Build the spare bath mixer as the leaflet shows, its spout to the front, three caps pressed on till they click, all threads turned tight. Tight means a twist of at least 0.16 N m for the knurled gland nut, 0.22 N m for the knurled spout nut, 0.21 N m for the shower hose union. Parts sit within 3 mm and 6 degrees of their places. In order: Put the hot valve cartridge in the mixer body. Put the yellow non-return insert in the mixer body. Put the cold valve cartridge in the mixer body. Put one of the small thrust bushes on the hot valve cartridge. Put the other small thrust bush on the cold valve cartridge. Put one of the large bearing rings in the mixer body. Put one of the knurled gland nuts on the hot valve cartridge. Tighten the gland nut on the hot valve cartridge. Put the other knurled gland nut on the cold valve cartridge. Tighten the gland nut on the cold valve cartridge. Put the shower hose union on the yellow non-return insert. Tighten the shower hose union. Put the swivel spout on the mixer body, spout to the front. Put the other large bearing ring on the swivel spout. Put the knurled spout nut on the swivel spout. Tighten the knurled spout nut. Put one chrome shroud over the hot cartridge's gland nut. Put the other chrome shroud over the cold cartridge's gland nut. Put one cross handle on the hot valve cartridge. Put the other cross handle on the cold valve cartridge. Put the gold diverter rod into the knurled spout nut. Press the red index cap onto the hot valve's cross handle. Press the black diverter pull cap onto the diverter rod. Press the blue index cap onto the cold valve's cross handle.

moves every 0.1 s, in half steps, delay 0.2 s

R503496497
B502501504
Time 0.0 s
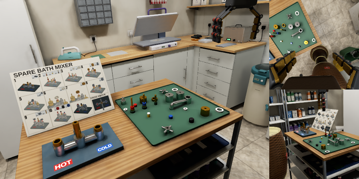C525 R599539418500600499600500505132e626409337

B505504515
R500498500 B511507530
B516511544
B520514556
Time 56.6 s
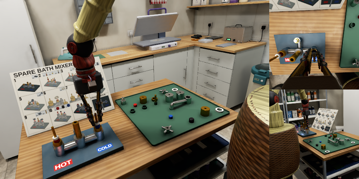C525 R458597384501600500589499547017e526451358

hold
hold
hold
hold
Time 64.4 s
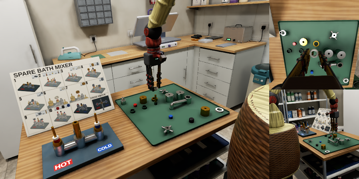C525 R519596450501600501589499546033e559447393

R426474423
R426474421
R426474421
R426474421
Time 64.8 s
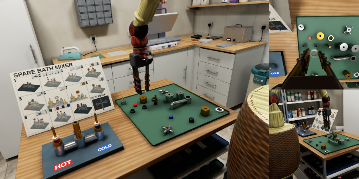C525 R502592433501600501589499547033e551443383

R426474421
R426474423
R428474423
R428474421
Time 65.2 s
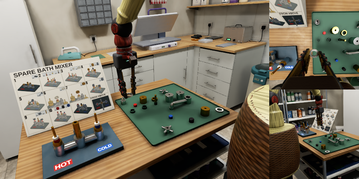C525 R486587417501600501588499547033e545441373

R426474421
R426474421
R426474421
R426474421498500500500
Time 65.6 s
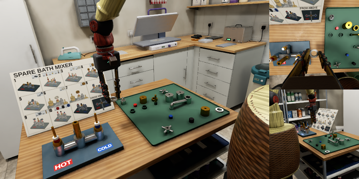C525 R469582401501600501589499547033e538441363

R426478423
R426484423
R428494423
R439510434
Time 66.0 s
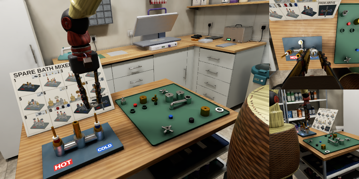C525 R453578385502600500588498547033e531444355

R455526449
R477532471
R493526487
R502512500
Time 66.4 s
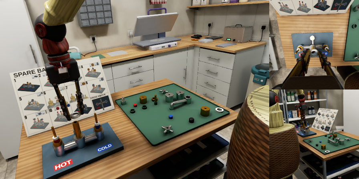C525 R442583374502600500588498547033e523451350

hold
hold
hold
hold
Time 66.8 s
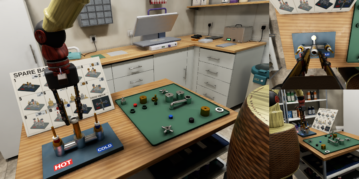C525 R442585374501600500589499547033e523452351

hold
R506496501
hold
R506496501
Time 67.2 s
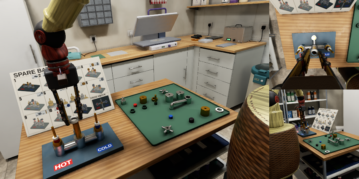C525 R442585374501600500588499547033e523452351

hold
hold
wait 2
R502500501
R502504501
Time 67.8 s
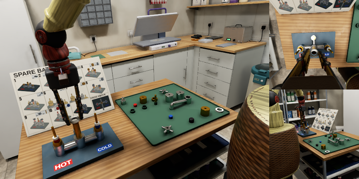C525 R442585374501600500589499547033e523451351

R502506501
R502504500
R504502499
R504500499
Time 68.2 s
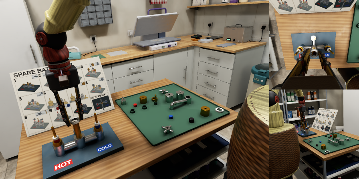C525 R442587374501600500589499547033e522453351

R504500499
R504502499
R504506499
R504510499
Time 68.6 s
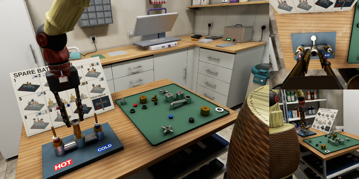C525 R442588374501600500589499547033e522453351

R503512497
R502506500500500502500
R504504499
R504506499
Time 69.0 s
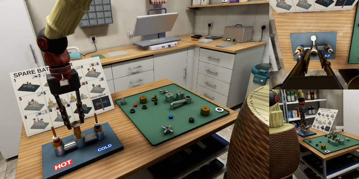C525 R442590374501600500588499547033e521454351

R504508499
R502508500
R502506500
R504508499
